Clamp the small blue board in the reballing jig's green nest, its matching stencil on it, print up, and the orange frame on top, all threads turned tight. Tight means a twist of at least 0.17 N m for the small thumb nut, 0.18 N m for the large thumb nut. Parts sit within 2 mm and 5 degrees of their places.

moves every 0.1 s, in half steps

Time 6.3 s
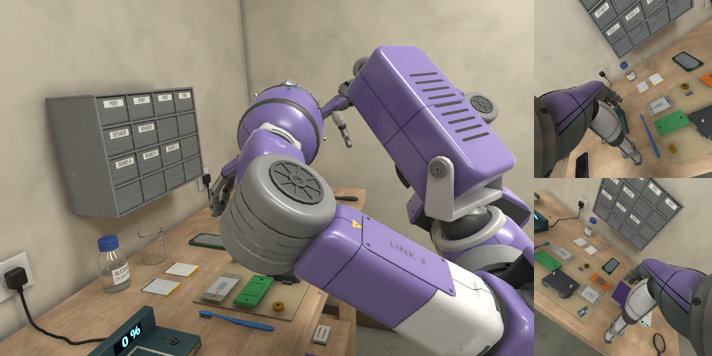C514 R544538495500600500404500529096t515488623i521606624m504606625r487607622e632523474 L490551411500600500596500471096t515512623i521394624m504394625r487393622e503524332

hold
B500499500
B500497500
B500494500
B500490500
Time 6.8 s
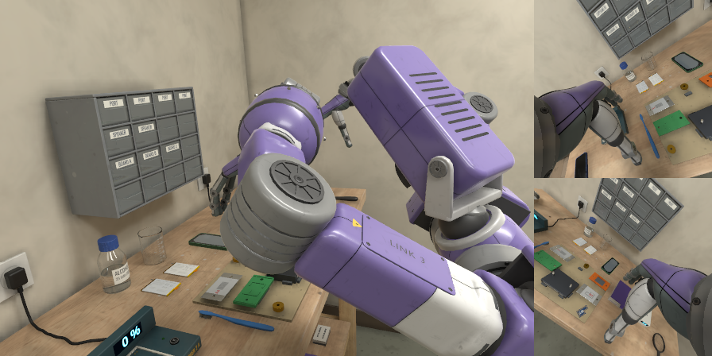C514 R544538496500600500404500529096t515488623i521606624m504606625r487607622e632523475 L490551412500600500596500471096t515512623i521394624m504394625r487393622e503524333

B500487500
B500484500
B500481500
B500478500
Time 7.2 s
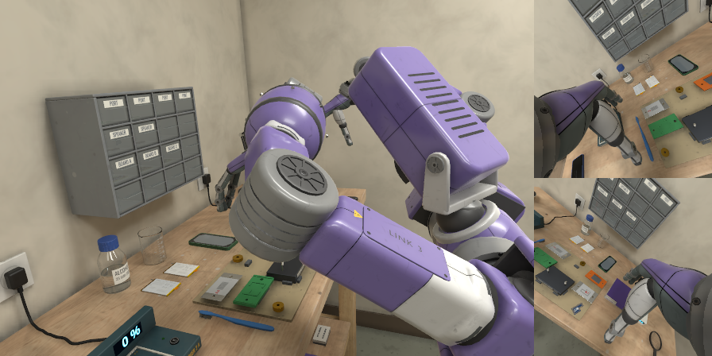C514 R546538502500600500404500529096t515488623i521606624m504606625r487607622e634523482 L492551417500600500596500471096t515512623i521394624m504394625r487393622e505524339

B500475500
B500473500
B500471500
B499469500
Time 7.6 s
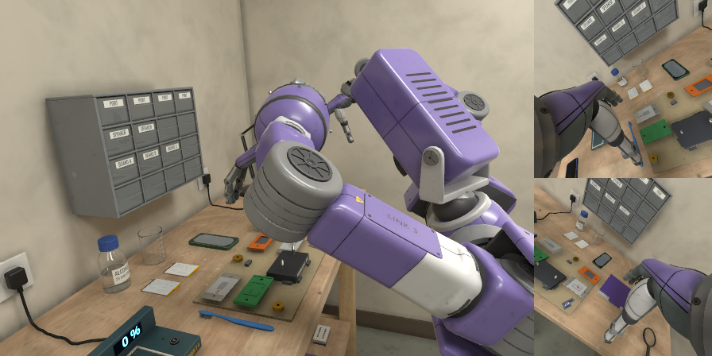C514 R549538512500600500404500529096t515488623i521606624m504606625r487607622e637523493 L495551428500600500596500471096t515512623i521394624m504394625r487393622e508524350

B499466500
B500465500
B500463500
B500463500
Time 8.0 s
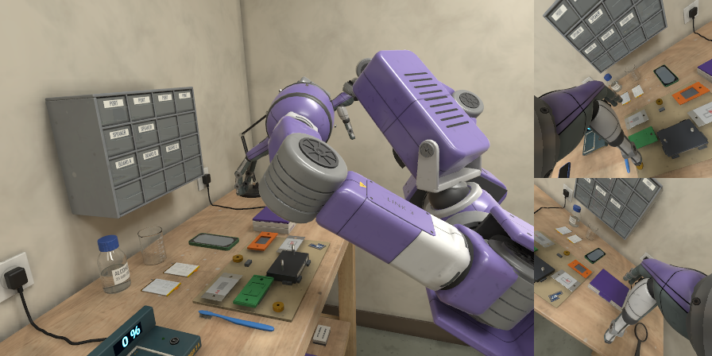C514 R554538528500600500404500529096t515488623i521606624m504606625r487607622e642523507 L500551444500600500596500471096t515512623i521394624m504394625r487393622e513524364

B500462500
B500461499
B500461499
B499460500
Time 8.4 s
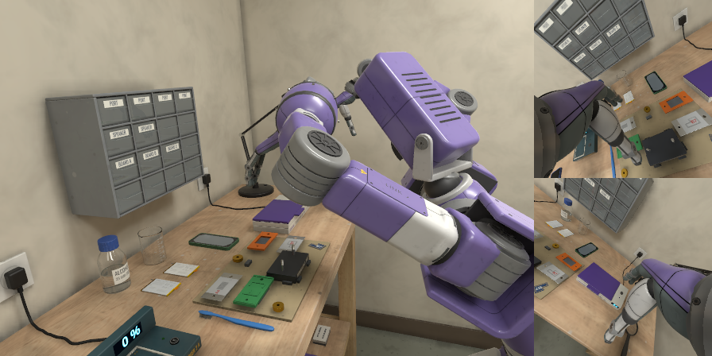C514 R559538544500600500404500530096t515488623i521606624m504606625r487607622e647523523 L506551460500600500596500471096t515512623i521394624m504394625r487393622e518524381

B499461500
B500461500
B500461500
B500462500
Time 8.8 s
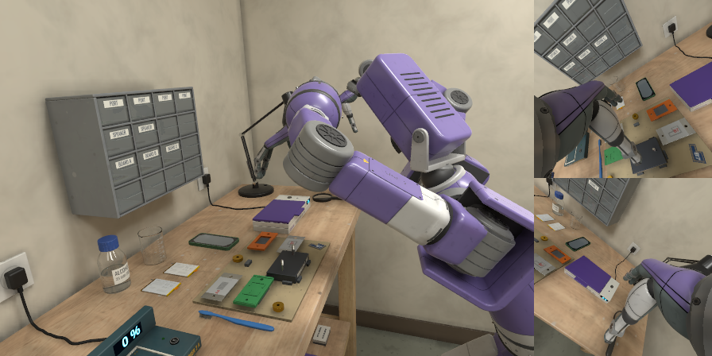C514 R565538560500600500404500530096t515488623i521606624m504606625r487607622e652523539 L511551476500600500596500471096t515512623i521394624m504394625r487393622e523524397

B500463500
B500465500
B500467500
B500468500
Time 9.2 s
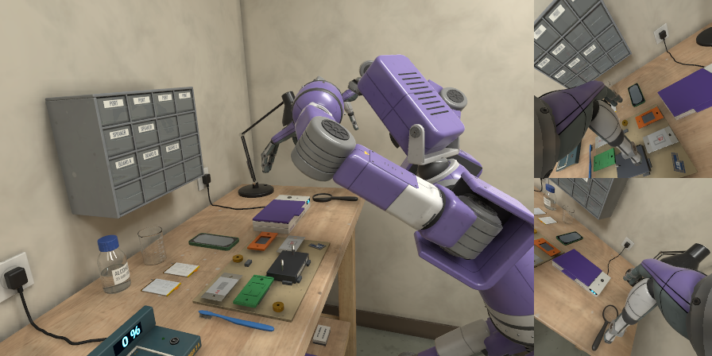C514 R569538575500600500404500530096t515488623i521606624m504606625r487607622e657523554 L515551491500600500596500471096t515512623i521394624m504394625r487393622e528524411

B500471500
B499473500
B499475500
B500478500
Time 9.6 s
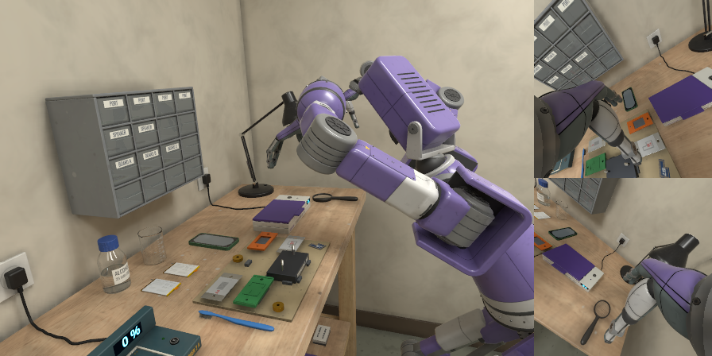C514 R572538585500600500404500530096t515488623i521606624m504606625r487607622e661523565 L518551501500600500596500471096t515512623i521394624m504394625r487393622e531524423

B500481500
B500484500
B500487500
B500490500
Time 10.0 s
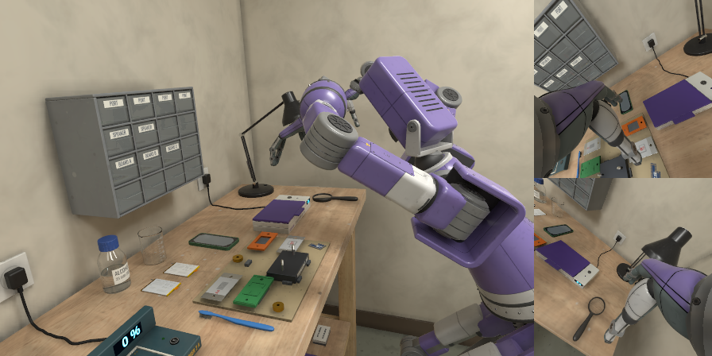C514 R575538593500600500404500530096t515488623i521606624m504606625r487607622e663523572 L521551508500600500596500471096t515512623i521394624m504394625r487393622e533524429

B500493500
hold
hold
hold
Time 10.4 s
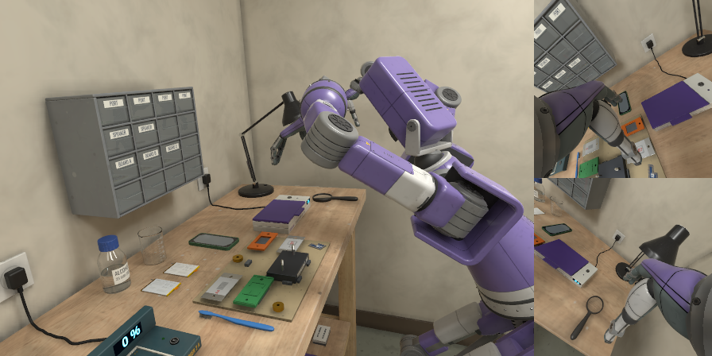C514 R576538595500600500404500530096t515488623i521606624m504606625r487607622e663523574 L522551511500600500596500471096t515512623i521394624m504394625r487393622e534524431

hold
Lr500502501
Li501500500m501500500r500525500
Li502500500m502500500r501555484
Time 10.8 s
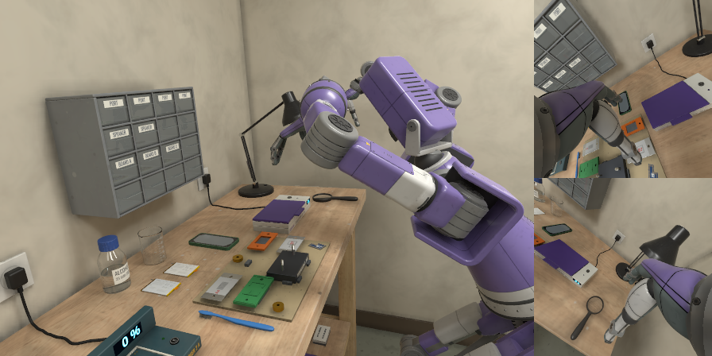C514 R575538595500600500404500530096t515488623i521606624m504606625r487607622e663523573 L522551510500600500596500471096t515512623i521394624m504394625r487400623e534524431

Li502500500r502559458
Lr502537446
Lr501511464
Lr501501485
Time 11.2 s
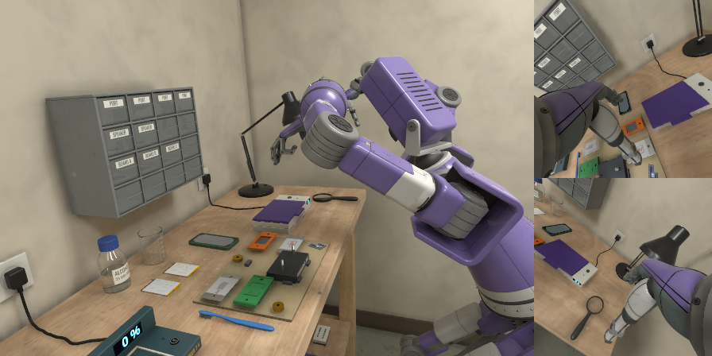C514 R575538595500600500404500530096t515488623i521606624m504606625r487607622e663523573 L522551510500600500596500471096t515512623i523394624m506394625r489459571e534524431

Lr501500496
L498502494t500497501i501506501m500503500
L488510475t500491501i501512501m500509500
L476518450500502500500t500488501i500514501m500512500
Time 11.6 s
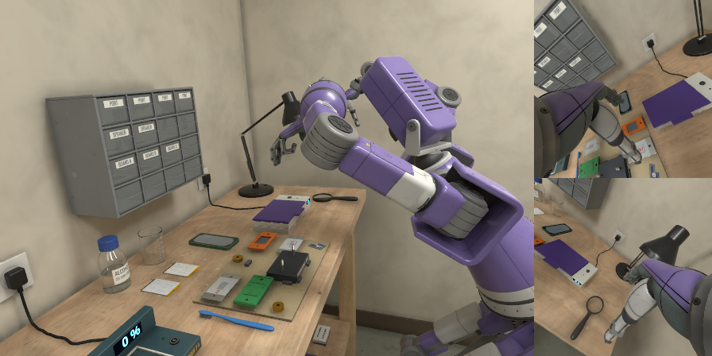C514 R576538595500600500404500530096t515488623i521606624m504606625r487607622e663523573 L521552508500600500596500470094t515509624i524401625m506397625r490459567e533525429

L465526426t500489500i500510500m500512500
L460532413500504500500i500504500m500505500
L458534409t500494500i500502500m500505500e495538404
L458534409500504500500t500494500i500502500r500500499e505538401
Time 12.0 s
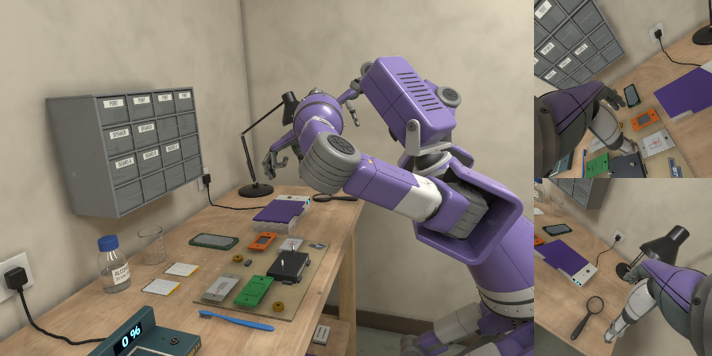C514 R575538595500600500404500530096t515488623i521606624m504606625r487607622e663523574 L513558491500600500595500468073t515497624i524411626m506408625r490459567e531532411

L457534407t500486500i500506500m500506499r500500497
L457536405500502500500t500497500i500501500m500501500r500501500
L457540407498504500500t500503500i500499500
L460542411m500499501
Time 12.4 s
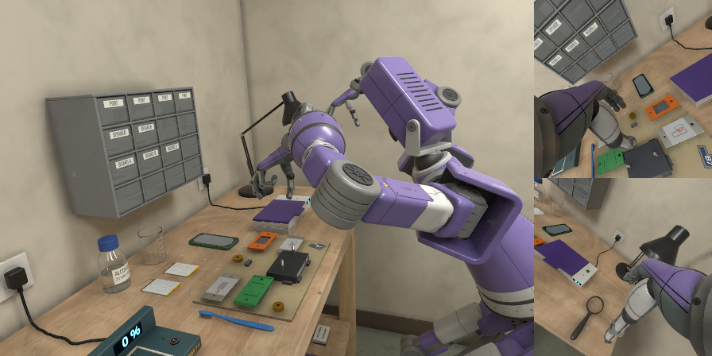C514 R575538595500600500404500530096t515488623i521606624m504606625r487607622e663523574 L503566471500600500594500466063t515491624i524413626m506412625r490460566e534543391

L460546413500502500500e535544421
L460548415500504498500e539540427
L460554417
L462558418500502500500
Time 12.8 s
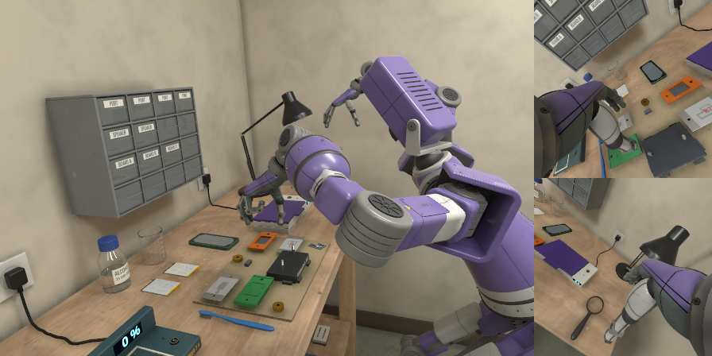C514 R576538595500600500404500530096t515488623i521606624m504606625r487607622e663523574 L495576452500600500593500463067t515494624i524412626m506411626r490460566e541552376

L464566420500504502500
L467568426
L472576440500502500500
L479578457
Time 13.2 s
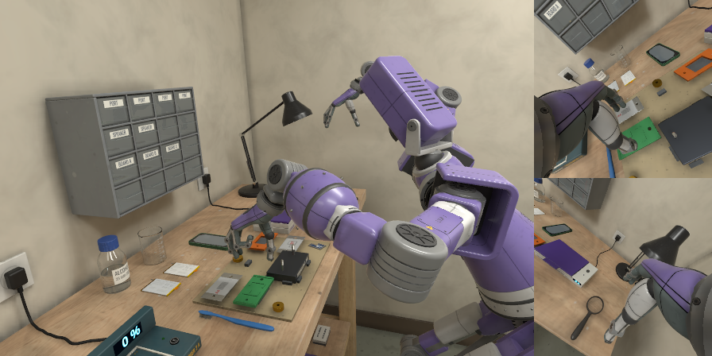C514 R576538595500600500404500530096t515488623i521606624m504606625r487607622e663523574 L488591437500600500592500461067t515494624i524412626m506411626r490460566e550560366

L488564477
L497546492
L500524498
L500508500
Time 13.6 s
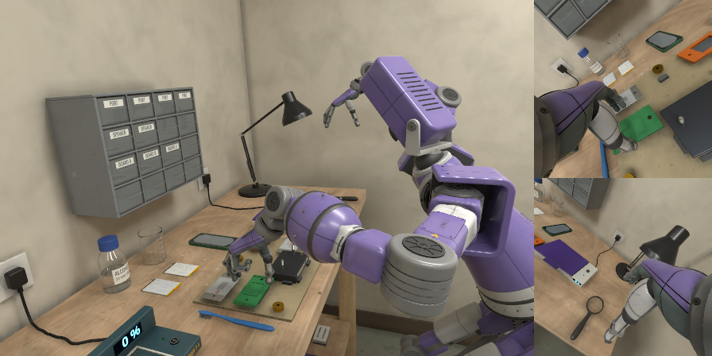C514 R575538595500600500404500530096t515488623i521606624m504606625r487607622e663523574 L487602434500600500592500461067t515494624i524412626m506411626r490460566e553564363

hold
hold
hold
L502516500
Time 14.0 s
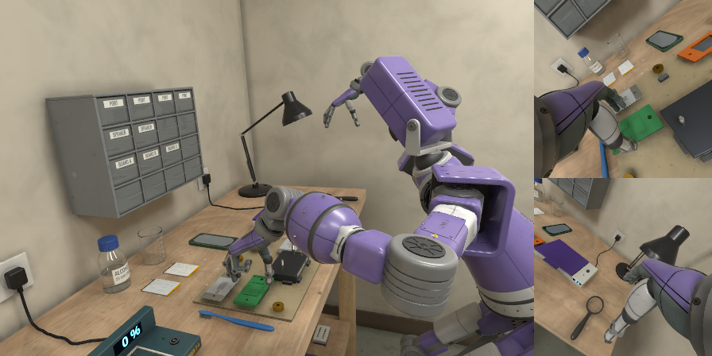C514 R575538595500600500404500530096t515488623i521606624m504606625r487607622e663523574 L486602434500600500592500461067t515494624i524412626m506411626r490460566e553564363

L504532498
L504536498
L500528500
L500518500
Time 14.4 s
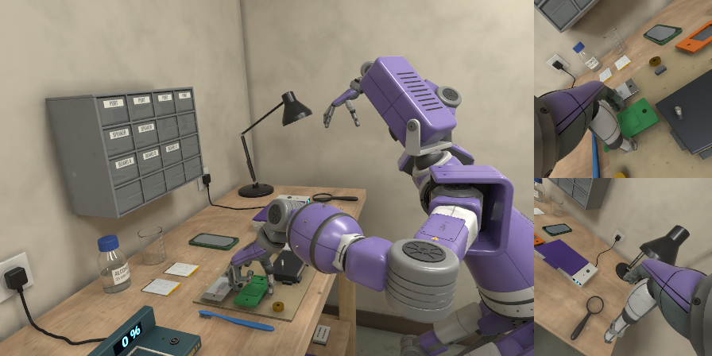C514 R575538595500600500404500530096t515488623i521606624m504606625r487607622e663523574 L487609433500600500592500461067t515494624i524412626m506411626r490460566e554565363

hold
hold
Lt500496500i500502500m500503500
Lt500491500i500508500m500508500
Lt500498500i500500499m500501500
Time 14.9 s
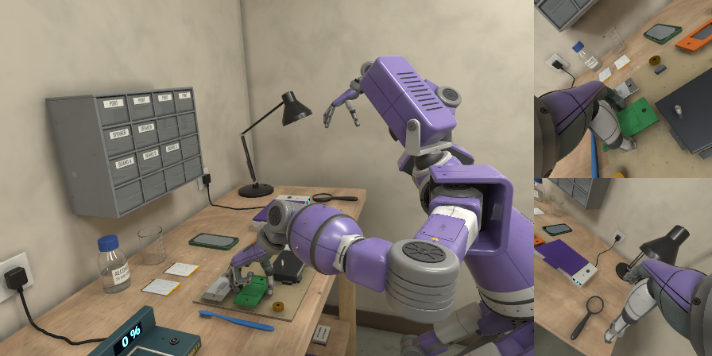C514 R575538595500600500404500530096t515488623i521606624m504606625r487607622e663523574 L487609433500600500592500461061t515491624i524415626m506415626r490460566e554566363

Lt500493500i500503500m500503499r500499499
Lt501485499i499506500m500507499r500500497
Lt501477497i499512500m500512498
Li499511499r500500497
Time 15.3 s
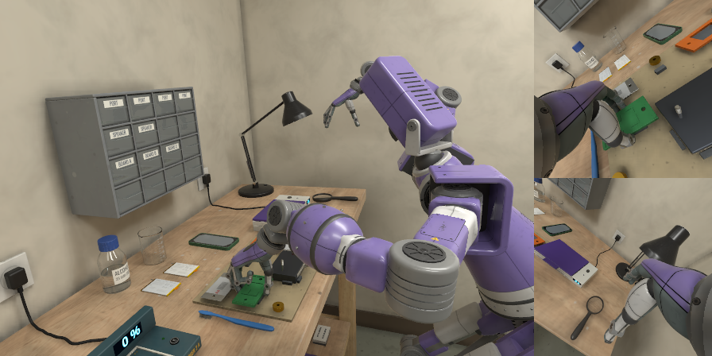C514 R575538595500600500404500530096t515488623i521606624m504606625r487607622e663523574 L487609433500600500592500461052t515485624i523418625m506418625r490460564e554566363

Lt501479496i499512499m500512498r500500497
Lr500500497
Lr500500497
Lt501478496r500500497
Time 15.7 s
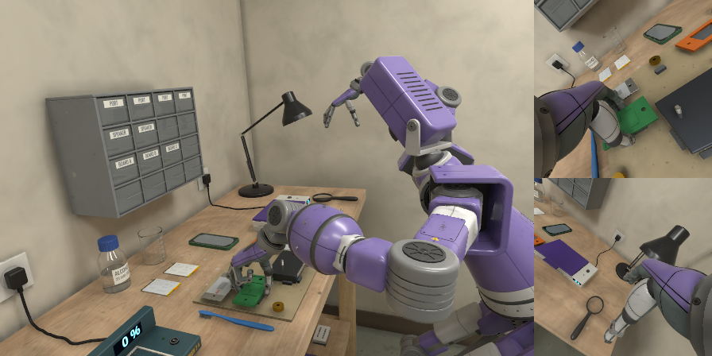C514 R575538595500600500404500530096t515488623i521606624m504606625r487607622e663523574 L487609433500600500592500461051t515485624i523419626m506419625r491460560e554566363

hold
Lr500499498
L500498500
L500492500
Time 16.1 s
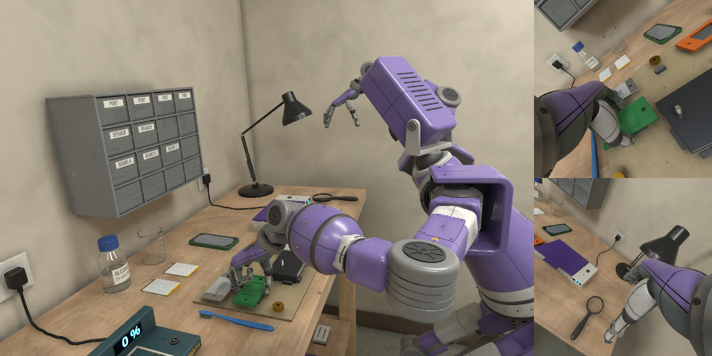C514 R575538595500600500404500530096t515488623i521606624m504606625r487607622e663523574 L487609433500600500592500461051t515485625i523419626m506419625r490459558e554566363

L500482500i500511499r499499499
L500466500e496486502
L502448502e496480502
L509432511r500499499
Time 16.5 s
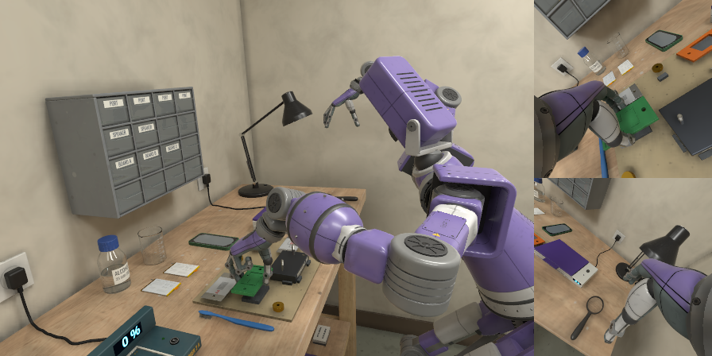C514 R575538595500600500404500530096t515488623i521606624m504606625r487607622e663523574 L487601434500600500592500461051t515485625i524419626m506419625r490458557e553563363

L522430525
L539450545
L556476562
L563492572
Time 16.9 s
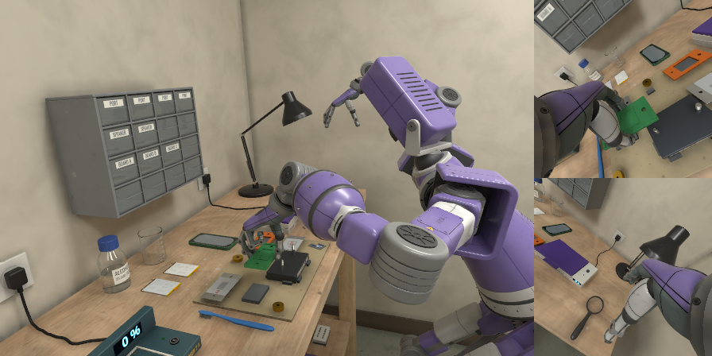C514 R575538595500600500404500530096t515488623i521606624m504606625r487607622e663523573 L495592442500600500592500461051t515485625i524419626m506419625r490457556e550560366

L563500572e468484532
L557506566e468484532
L550512557
L535520538
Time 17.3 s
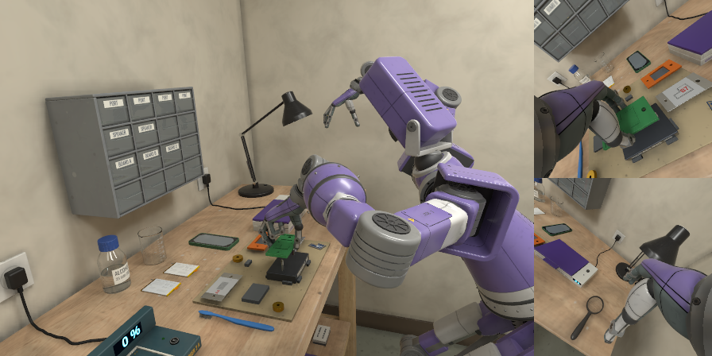C514 R575538595500600500404500530096t515488623i521606624m504606625r487607622e663523573 L508593457500600500592500461051t515485625i524419626m506419625r490457556e543557373

L515522517
L504518506
L502510502
hold
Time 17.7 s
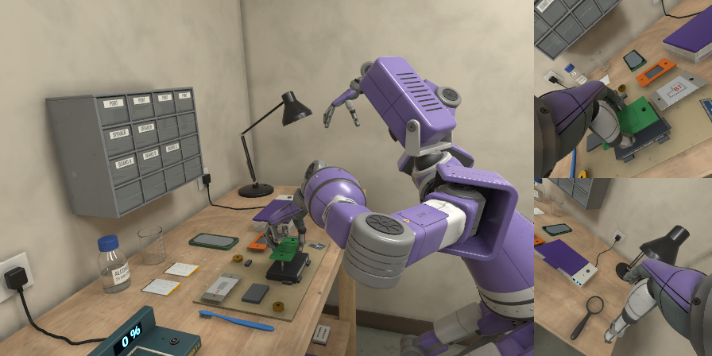C514 R575538595500600500404500530096t515488623i521606624m504606625r487607622e663523573 L510597459500600500592500461051t515485625i524419626m506419625r490457556e541558374

hold
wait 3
L500502498
L500506498
L500508498
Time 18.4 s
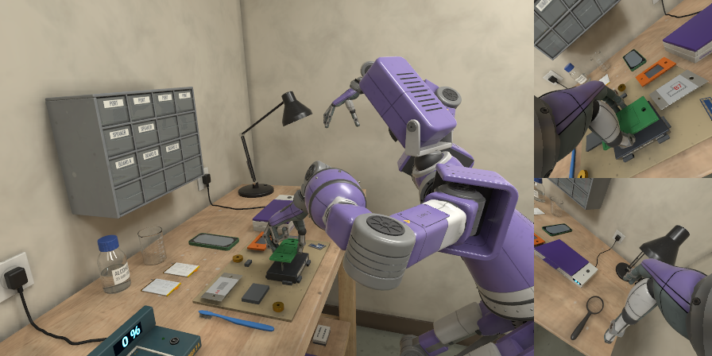C514 R575538595500600500404500530096t515488623i521606624m504606625r487607622e663523573 L510598459500600500592500461051t515485625i524419626m506419625r490457556e542559374

L500506498
L500504500500498500500t503478496
L500504500
L500504500
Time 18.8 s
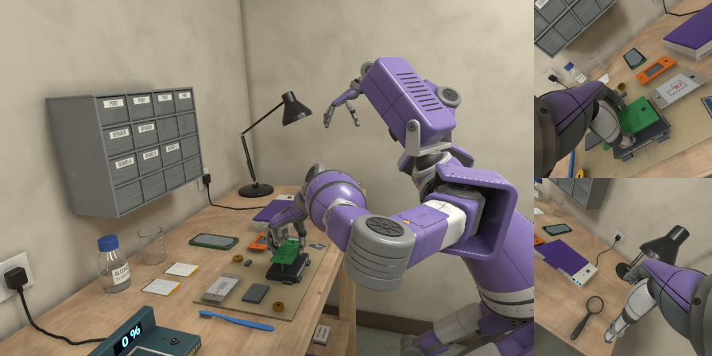C514 R575538595500600500404500530096t515488623i521606624m504606625r487607622e663523573 L510599458500600500593500462051t516485625i524419626m506419625r490457556e542559374

L500502500
hold
L500500500
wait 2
L500502502494502498500
